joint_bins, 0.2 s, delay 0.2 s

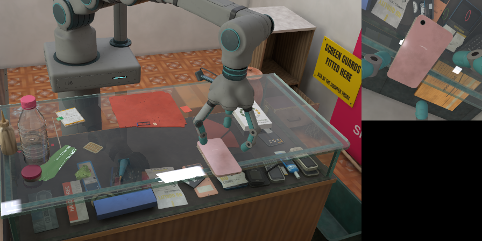R joints -28 54 4 37 0 84 -62, 715 288 77, 2 1 -100, 1 100 1, 104, tips 0 -62 179, 54 31 179, -53 31 179. Camera 1498 -181 734, -76 32 -57, 35 94 7

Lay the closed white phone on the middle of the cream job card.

127 105 114 178 126 98 130 144 128 128 128 128 128 128 128 128 128
